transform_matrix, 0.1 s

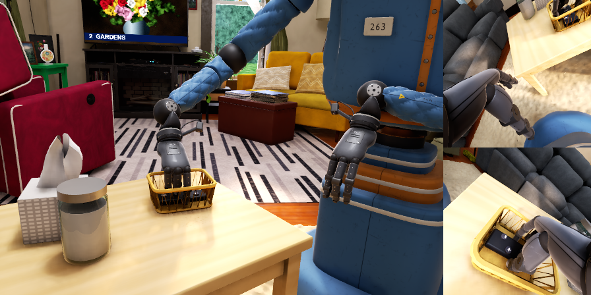R 498 -372 21, 0 0 -100, 55 83 1, 26, tips 16 16 123, 26 72 125, 6 45 63, -14 43 57. L 279 -50 79, -12 0 -99, -99 0 12, 96, tips 17 13 122, 29 -106 123, 6 -107 125, -18 -107 121. Camera 1032 199 368, -74 -61 -27, -64 76 3
right matrix: -0.834 0.552 0.003 0.498 0.552 0.834 0.005 -0.372 0.000 0.006 -1.000 0.021; gripper: 0.026; thumb: 0.016 0.016 0.123; index: 0.026 0.072 0.125; middle: 0.006 0.045 0.063; ring: -0.014 0.043 0.057
left matrix: -0.003 -0.992 -0.123 0.279 -1.000 0.002 0.001 -0.050 -0.001 0.123 -0.992 0.079; gripper: 0.096; thumb: 0.017 0.013 0.122; index: 0.029 -0.106 0.123; middle: 0.006 -0.107 0.125; ring: -0.018 -0.107 0.121

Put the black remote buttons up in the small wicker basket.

right matrix: -0.834 0.552 0.002 0.497 0.552 0.834 0.004 -0.372 0.000 0.005 -1.000 0.020; gripper: 0.030; thumb: 0.016 0.013 0.123; index: 0.026 0.075 0.125; ring: -0.013 0.043 0.057
